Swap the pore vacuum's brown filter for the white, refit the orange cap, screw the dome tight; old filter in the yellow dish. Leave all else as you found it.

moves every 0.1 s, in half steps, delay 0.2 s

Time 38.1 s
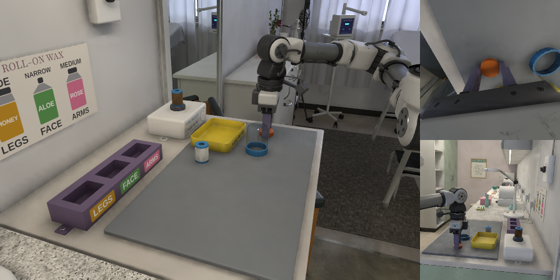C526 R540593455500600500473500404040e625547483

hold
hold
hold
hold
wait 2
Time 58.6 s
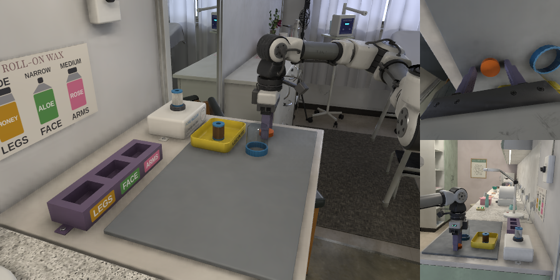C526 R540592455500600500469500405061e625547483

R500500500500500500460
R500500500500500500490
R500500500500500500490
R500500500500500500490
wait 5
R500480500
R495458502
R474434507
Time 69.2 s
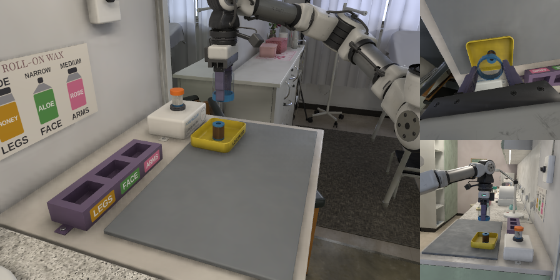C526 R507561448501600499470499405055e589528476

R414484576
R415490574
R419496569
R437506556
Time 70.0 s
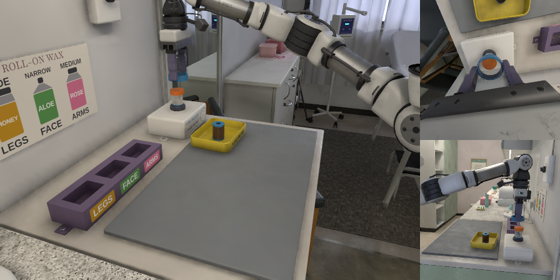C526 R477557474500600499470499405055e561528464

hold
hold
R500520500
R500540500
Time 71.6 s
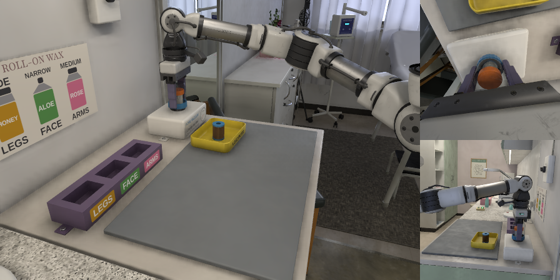C526 R476577475500600500469500405055e564538469

R499506502500604500500
R499506502500616500500
R499506502500620500500
R499506502500620500500
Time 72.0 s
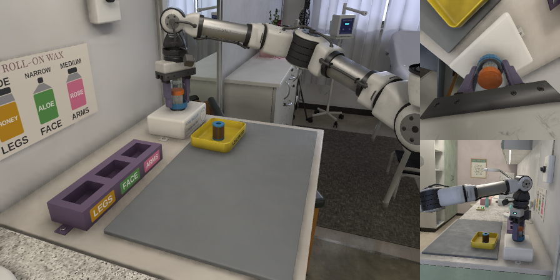C526 R476577474500600499422500438055e564537469

R499506502500622500500
R499506502500620500500
R499506502500620500500
R501506503501620498500
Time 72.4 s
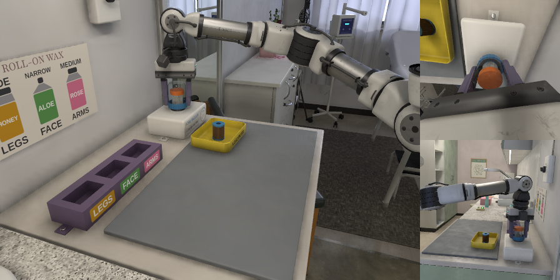C526 R476577474500600499401500515055e564535469

R501504503501622498500e505482494
R501504503501622498500
R502504501501620498500
R502504501501620498500
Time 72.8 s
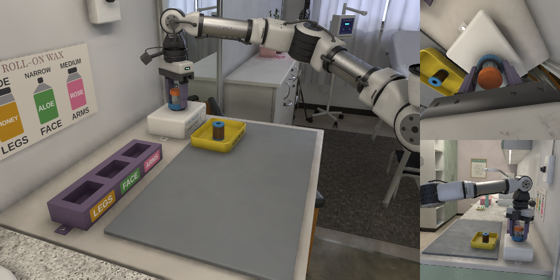C526 R475577474499600499443500582055e565533468

R502504501501620498500
R502504501501620498500
R502504501501620498500
R502504501501620498500
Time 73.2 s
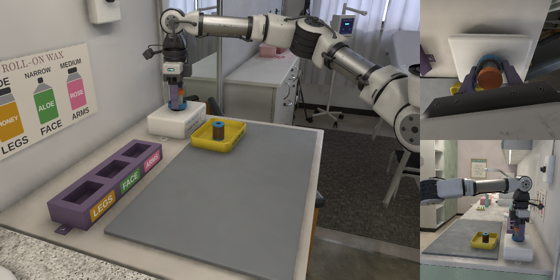C526 R475577475499600500521500598055e565530467

R502504501501620498500e500492496
R502504501501622498500e500502500
R502502501500622500500
R502502501500620500500
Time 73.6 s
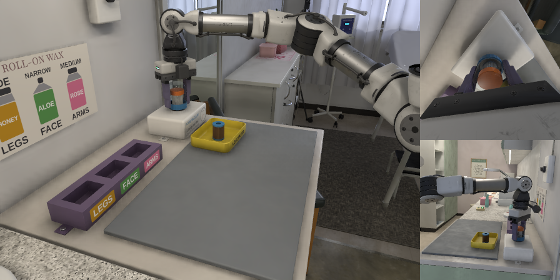C526 R475577475500600500586500551055e565527466

R500502500500620500500e498502499
R500502500500620500500
R500502500500620500500
R500502500500620500500
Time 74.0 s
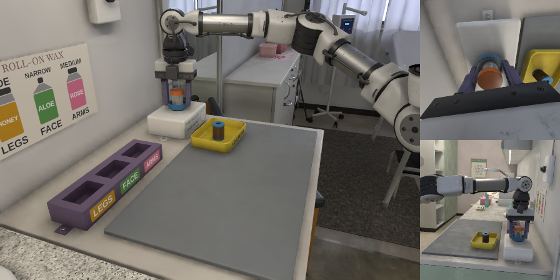C526 R476578475500600500596500471055e565527466

R500502500500614500500
R500502500500592500500
R500502500500566500511
R500502500500536500500
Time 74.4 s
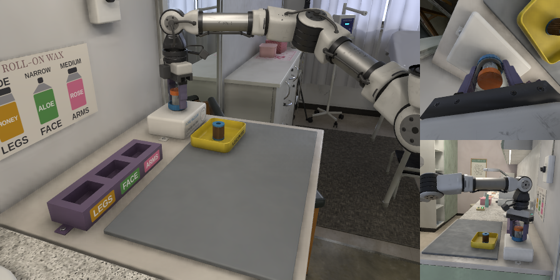C526 R476578475500600500547500412055e565525465

hold
hold
hold
hold
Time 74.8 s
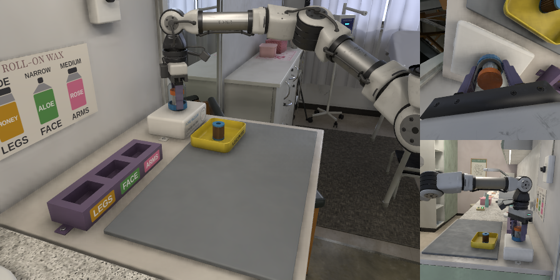C526 R476578475500600500526500403060e565523464

R500498500500496500500
R500498500500476500500
R500500500500452500500
R500500500500422500500
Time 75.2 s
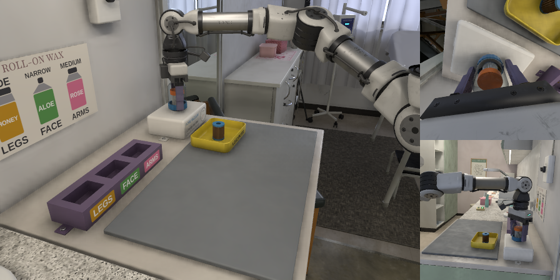C526 R476578475500600500528500404066e565524464

R500500500500400500500
R500500500500390500500
R500502500500388500500
R500500500500388500500
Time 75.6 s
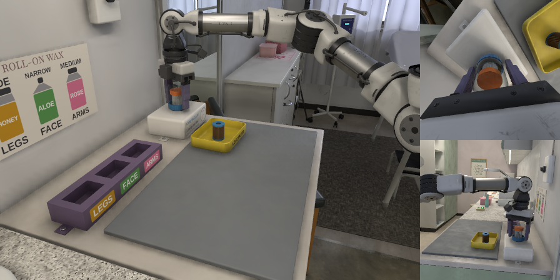C526 R476578474500600500575500434066e565525465

R500502500500386500500
R500500500500386500500
R500500500501386498500
R498500499500388500500
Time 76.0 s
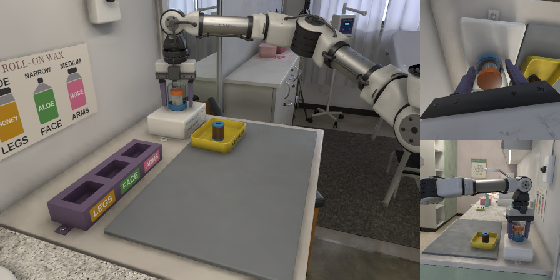C526 R476578475500600500600500505066e565529467

R498500499500388500500
R500502500500388500500
R500500500500386500500
R500500500500386500500
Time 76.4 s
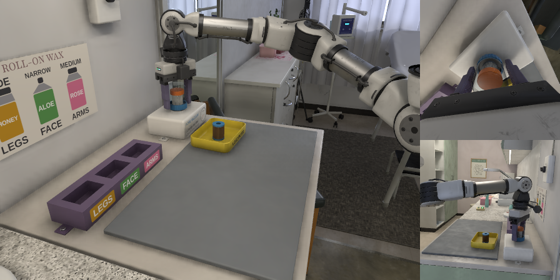C526 R476578475500600500568500574066e565531468

R500500500500388500500
R500502500500388500500
R500500500500388500500
R500500500500386500500
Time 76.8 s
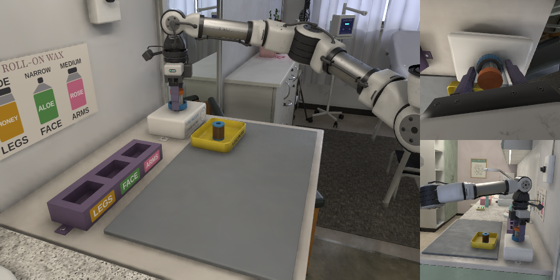C526 R476578475499600500496500600066e565534469

R500500500501386498500
R500500500501388498500
R500500500498388499500
R500500500498388499500
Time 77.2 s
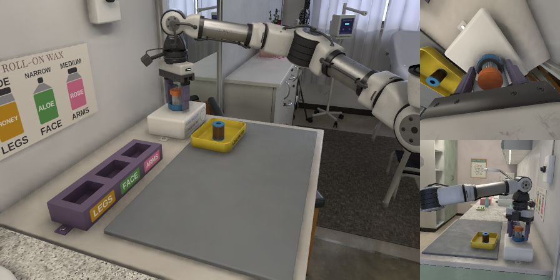C526 R476578475500600500427499568066e565536469

R500500500500386500500
R498500499500386500500
R500500500500388500500
R500500500500388500500
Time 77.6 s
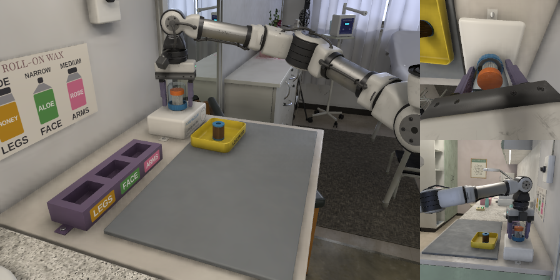C526 R476578475500600500400500497066e564538470

R500500500500388500500
R500500500500386500500
R500500500500390500500
R500500500500410500500
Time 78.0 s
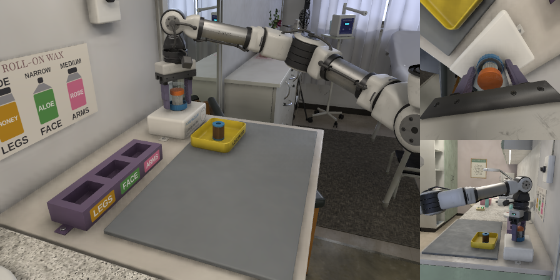C526 R476578475500600500430500428066e564539470

R500500500501436498500
R500502500501466498500
hold
R500500500
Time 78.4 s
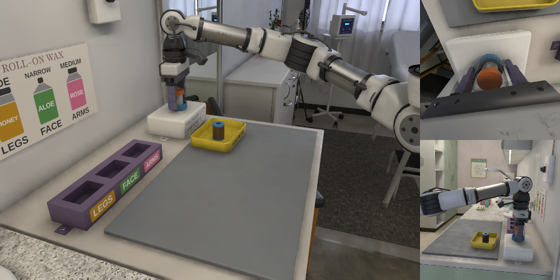C526 R476578475500600500480500402066e563540470

R500500500500502500460
R500500500500500500460
R500500500500500500460
hold
R500500500500500500460
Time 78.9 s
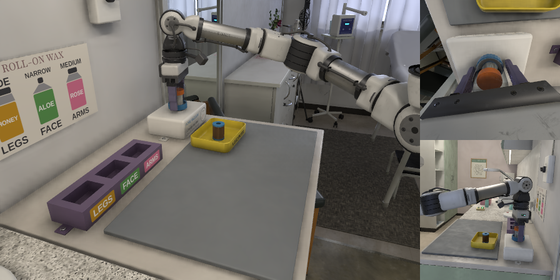C526 R476578475500600500482500402066e563541470

R500500500500500500490
R500500500500500500490
R500500500500500500490
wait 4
R500500500500524500500
R500500500500550500500
R500500500500580500500
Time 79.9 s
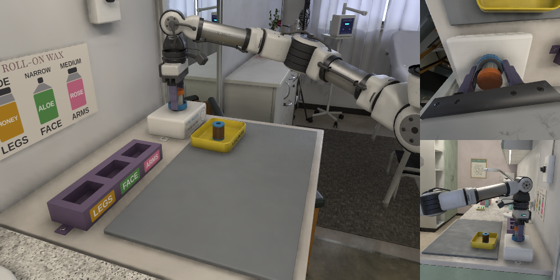C526 R476578475500600500482500402055e563541470

R500500500500600500500
R500500500500610500500
R500500500500612500500
R500500500502612501500
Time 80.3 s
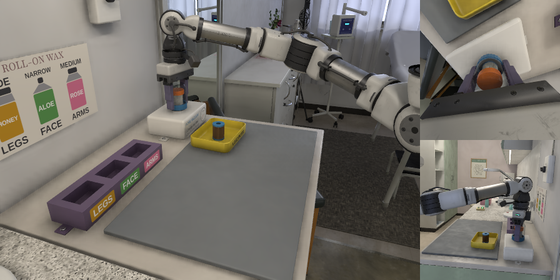C526 R476578475500600500438500422055e563540470

R500500500502614501500
R500500500502614501500
R500500500502614501500
R500500500502612501500
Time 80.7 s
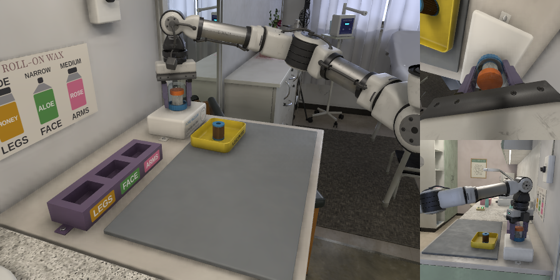C526 R476578475500600499401500487055e564538470

R500500500502612501500
R500500500503612499500
R500500500503614499500
R500498500503614499500
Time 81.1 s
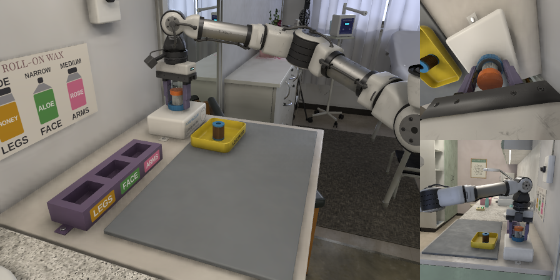C526 R476578475500600499420500561055e564537469

R500498500503614499500
R500498500503612499500
R500498500501612498500
R500498500501612498500
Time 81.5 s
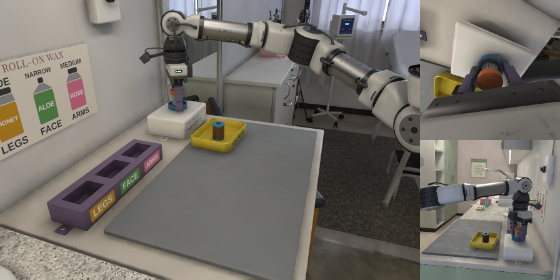C526 R476579475499600499486501599055e565535469

R500498500501614498500
R500498500501614498500
R502498501501614498500
R502498501501612498500
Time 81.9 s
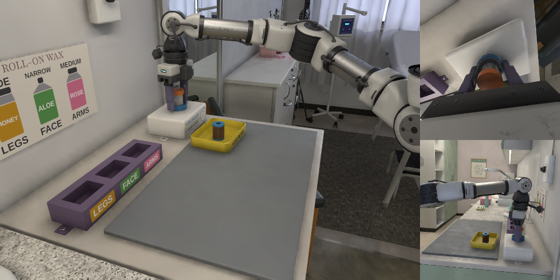C526 R476579474499600500559501580055e565532468

R502498501501612498500
R500498500501614498500
R502498501501614498500
R502498501500614500500
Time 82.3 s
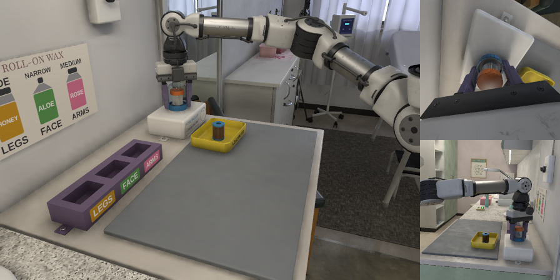C526 R476579474499600500599501516055e566530467

R502498501500612500500
R502498501500612500500
R502498501500610500500
R502498501500590500500
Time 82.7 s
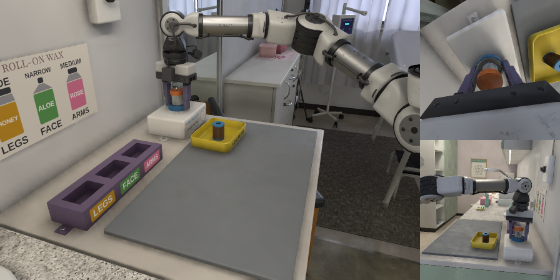C526 R476579474500600500581500442055e565526466

R502498501500564500511
R502498501500534500500
hold
hold
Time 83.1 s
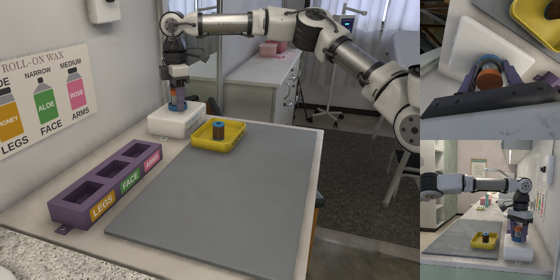C526 R476579474500600500532500405055e565524464

hold
R500498500
R498500499500496500500
R500500500500476500500
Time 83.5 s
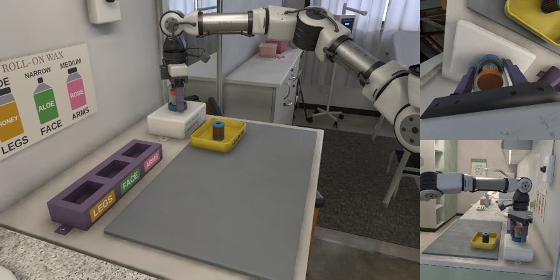C526 R476579475500600500526500404066e565524464

R500500500498452499500
R500500500498422499500
R500502500500398500500
R500502500500386500500
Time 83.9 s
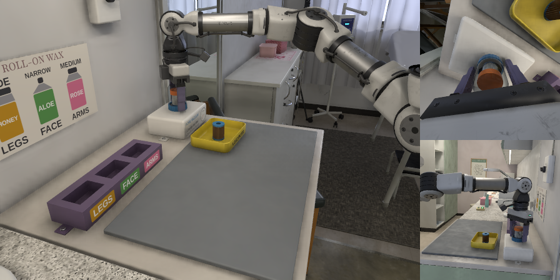C526 R476579475500600500541500409066e565524465

R500500500500384500500
R500500500500384500500
R500500500500388500500
R500500500500408500500
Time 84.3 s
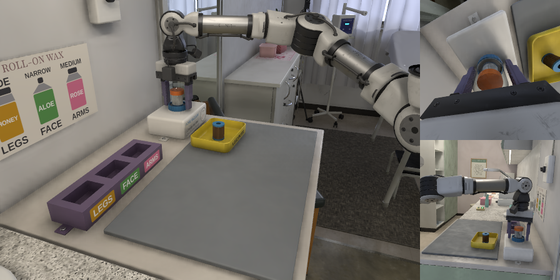C526 R476579475500600500592500460066e565528466

R498500499500434500500
R500500500500466500500
R500500500500488500500
R500500500500498500500
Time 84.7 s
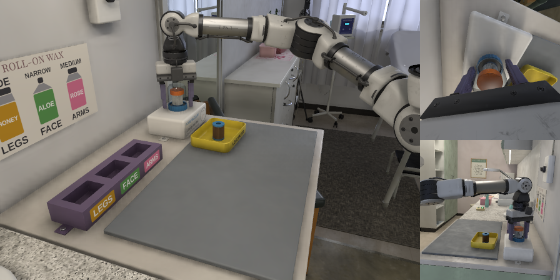C526 R476579475500600500597500523066e565530467

R500500500500500500460
R500500500500500500460
R500500500500500500460
hold
hold
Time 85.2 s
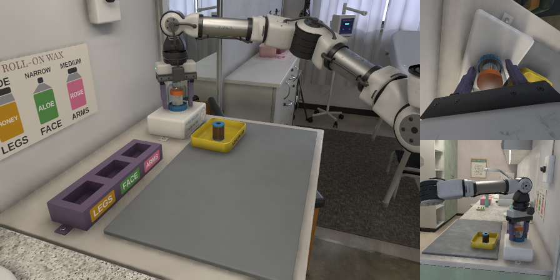C526 R476579475500600500596500528066e565530467

R500500500500500500460
R500500500500500500490
R500500500500500500490
R500500500500500500490
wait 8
R500500500500524500500
R500500500500548500500
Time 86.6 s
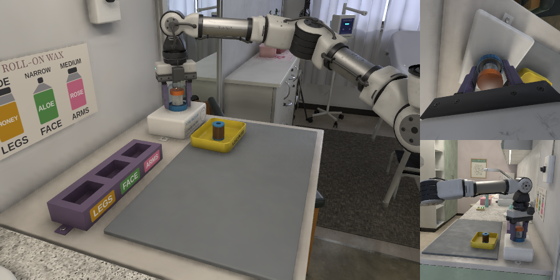C526 R476579475500600500596500529055e565530467

R500500500500566500500
R500500500500570500500
R500500500500566500500
R500500500500556500500
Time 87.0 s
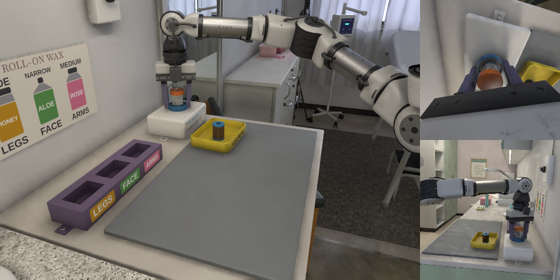C526 R476579475500600500600500502055e565529467

R500500500500544500500
R500500500500536500500
R500500500500532500500
R500500500500530500500
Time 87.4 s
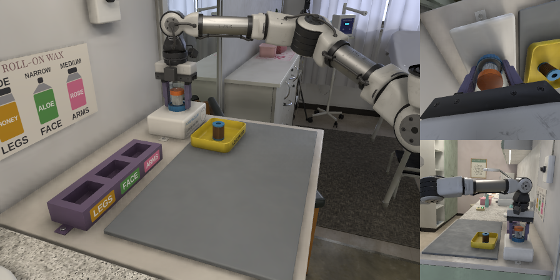C526 R476579475500600500593500463055e565528466

R500500500500530500500
R500500500500532500500
R500500500500532500500
R500500500500532500500
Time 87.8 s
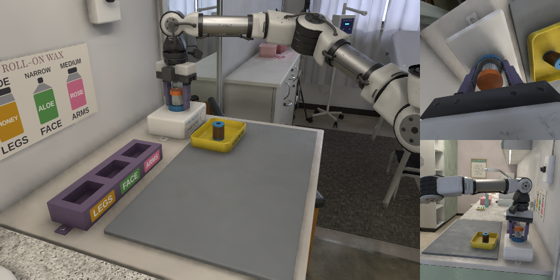C526 R476579475500600500584500445055e565527466

R500500500500524500500
R500500500500518500500
R500500500500500500500
hold
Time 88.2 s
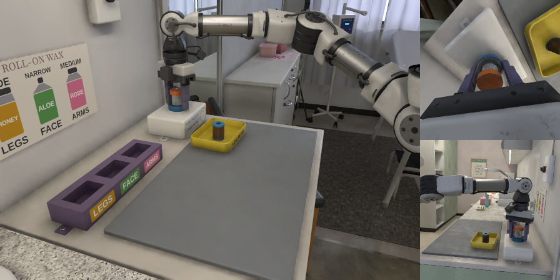C526 R476579475500600500573500432055e565526466

hold
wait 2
R500500500500498500529
hold
hold
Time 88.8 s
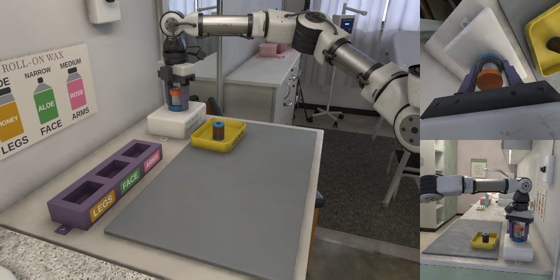C526 R476579474500600500573500431055e565526466

hold
hold
hold
R500496500500500500526
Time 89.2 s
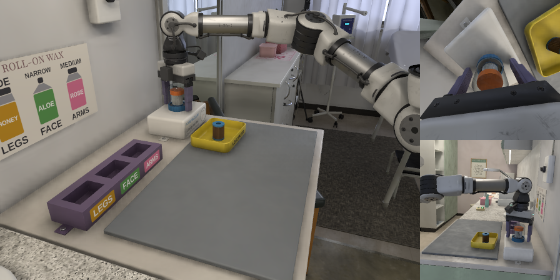C526 R476579475500600500573500432084e565526466

R500482500e497504501
R500460500e496504500
R500432500
R502410501
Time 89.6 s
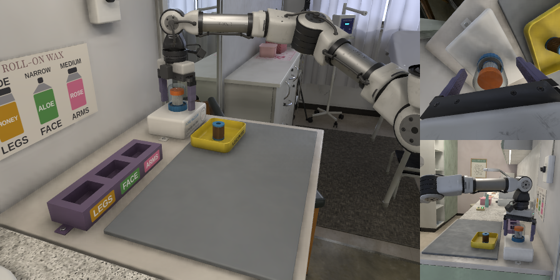C526 R476577475500600500573500432110e565526466

R506396496
R514396489
R533404478
R554420467e545464504
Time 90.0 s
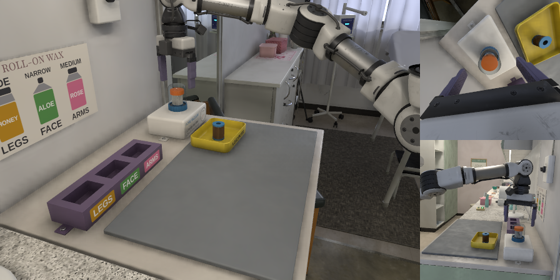C526 R476559474500600500573500432110e564522462

R575442457e571476524
R585464450e578492536
R588482448e582500538
R585494450
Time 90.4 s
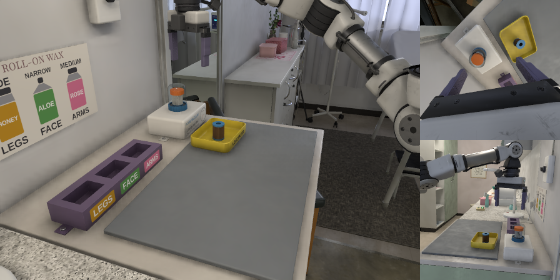C526 R488544467499600500573501432110e572515462

R567502459
R545504473
R520506486
hold
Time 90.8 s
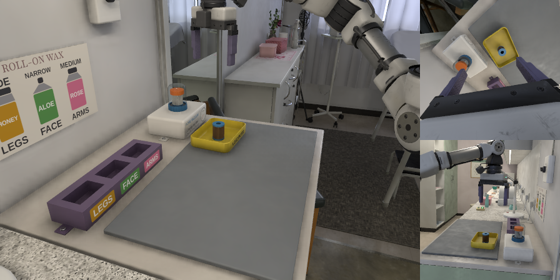C526 R503543458499600501573501432110e587514468

hold
R500500500
hold
hold
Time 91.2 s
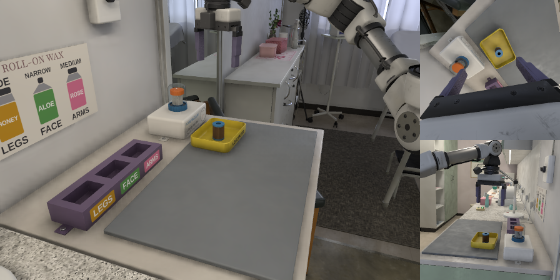C526 R505543457500600500573500432110e590513469

hold
hold
hold
hold
